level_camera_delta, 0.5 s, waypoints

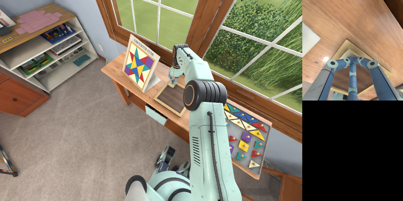R 176 636 482, 5 100 -5, 88 -7 -47, 0, tips 0 -6 146, 5 5 146, -9 6 144. Base. Camera 689, 0 90 44, 100 0 0

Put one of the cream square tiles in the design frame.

R499498496504501504500t500497501i503500501m500499503
